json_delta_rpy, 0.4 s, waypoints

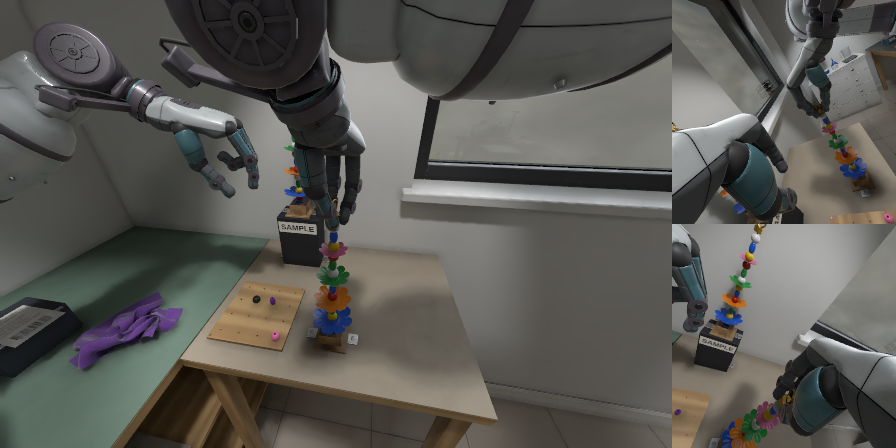R 562 72 1111, 5 0 -100, 94 -33 5, 2, tips 15 48 151, 34 70 154, 8 71 154. L 635 266 1123, 10 -26 -96, -33 90 -28, 13, tips 21 -34 153, 23 -82 155, 8 -54 93. Base. Head 10 30. Camera 263 14 1269, 85 15 -50, 17 -99 0

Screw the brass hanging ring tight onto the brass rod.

{"right": {"position": {"x": 2.1, "y": 9.2, "z": 0.8}, "rotation": {"roll": -0.2, "pitch": 0.0, "yaw": -6.0}, "grip": 0.00, "thumb": {"thumb_x": 9.4, "thumb_y": 18.3, "thumb_z": -6.0}, "index": {"index_x": -2.4, "index_y": -8.0, "index_z": -3.1}, "middle": {"middle_x": 0.1, "middle_y": -10.7, "middle_z": -5.3}}, "left": {"position": {"x": 0.2, "y": 2.0, "z": -0.7}, "rotation": {"roll": -0.1, "pitch": 0.0, "yaw": 0.0}, "thumb": {"thumb_x": 0.2, "thumb_y": 0.4, "thumb_z": 0.0}, "index": {"index_x": -0.1, "index_y": 0.2, "index_z": 0.0}, "middle": {"middle_x": -0.1, "middle_y": -0.1, "middle_z": 0.2}}, "base": {"forward": 0.0, "left": 0.3, "turn_left": 0.0}}
